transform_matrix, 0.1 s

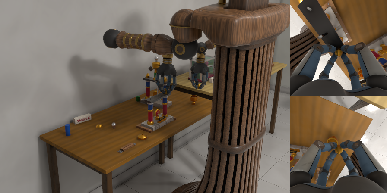R 432 -457 866, 1 0 -100, -89 45 -1, 23, tips 0 -20 179, 21 0 179, 0 23 179, -22 1 179. L 446 -73 935, 0 10 -100, 97 24 2, 28, tips 0 24 177, 23 -3 178, -3 -24 179, -24 1 177. Base. Camera -878 1619 1713, 62 -70 -36, -75 -66 -1
right matrix: -0.448 -0.894 0.006 0.432 -0.894 0.448 -0.003 -0.457 0.000 -0.006 -1.000 0.866; gripper: 0.023; thumb: 0.000 -0.020 0.179; index: 0.021 0.000 0.179; middle: 0.000 0.023 0.179; ring: -0.022 0.001 0.179
left matrix: -0.237 0.971 0.001 0.446 0.967 0.236 0.096 -0.073 0.093 0.023 -0.995 0.935; gripper: 0.028; thumb: 0.000 0.024 0.177; index: 0.023 -0.003 0.178; middle: -0.003 -0.024 0.179; ring: -0.024 0.001 0.177
base: 0.000 0.000 0.000

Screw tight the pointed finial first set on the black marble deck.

right matrix: -0.322 -0.947 0.000 0.434 -0.947 0.322 0.005 -0.414 -0.005 0.002 -1.000 0.899; gripper: 0.009; thumb: 0.000 -0.017 0.177; index: 0.017 0.000 0.177; middle: -0.001 0.018 0.176; ring: -0.018 0.000 0.177
left matrix: -0.236 0.972 0.002 0.446 0.967 0.234 0.095 -0.073 0.092 0.024 -0.995 0.953; gripper: 0.031; thumb: 0.000 0.025 0.178; index: 0.026 -0.002 0.178; middle: -0.003 -0.027 0.179; ring: -0.026 0.001 0.178
